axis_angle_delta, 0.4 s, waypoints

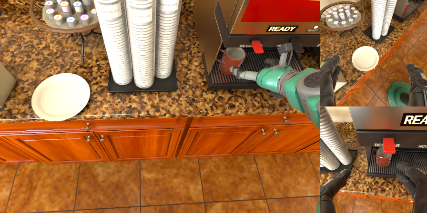R 826 -158 271, 66 46 -59, 58 -82 0, 93, tips 0 -55 146, 12 54 147, -12 54 147. L 417 445 376, 65 -23 -72, -35 -94 -1, 126, tips 0 75 145, 12 -74 147, -12 -74 147. Camera 345 -68 731, 46 18 -87, 42 -91 4

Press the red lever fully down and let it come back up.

right position: 0.7 2.9 5.6; rotation: -0.56 0.83 0.07 6.3; gripper: 9.3; thumb: 0.0 0.0 0.0; index: 0.0 0.0 0.0; middle: 0.0 0.0 0.0
left position: 0.0 0.0 0.0; rotation: -0.69 -0.65 -0.30 0.1
